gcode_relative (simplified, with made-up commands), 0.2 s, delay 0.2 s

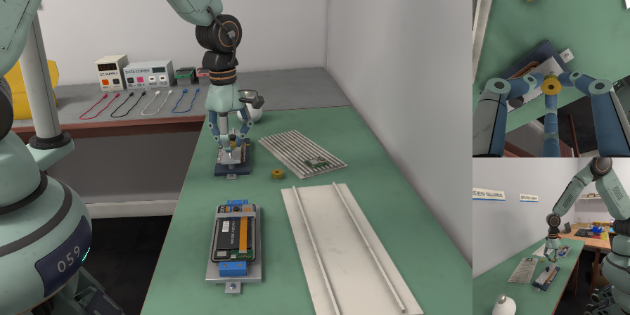R 311 305 75, 0 1 -100, -82 -58 -1, 21, tips 0 -19 145, 16 10 146, -16 9 146. Base. Camera 531 -441 430, -24 86 -45, 97 23 -8

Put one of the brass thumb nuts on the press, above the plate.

G91 G1 X-0.9 Y-1.8 Z-4.2 A-0.4 B0.2 C0.0 S6.1
